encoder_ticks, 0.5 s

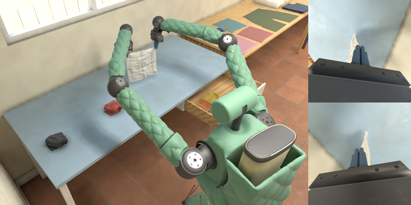R joints 124 17 -124 57 -57 82 122, 1013 -136 1103, 17 1 -98, -98 0 -17, 2. L joints 115 18 -102 55 105 -91 -55, 1017 113 1104, 18 0 -98, 98 -1 18, 2. Torso joints 461. Base. Camera -439 757 2031, 64 -39 -66, -52 -85 -1
3459,2239,642,2699,1404,2977,3431,2,3353,2255,883,2679,3247,1014,1428,2,461,0,0,2048

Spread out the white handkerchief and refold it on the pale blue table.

3459,2236,639,2697,1402,2978,3436,5,3352,2255,883,2678,3247,1014,1427,5,461,0,0,2048
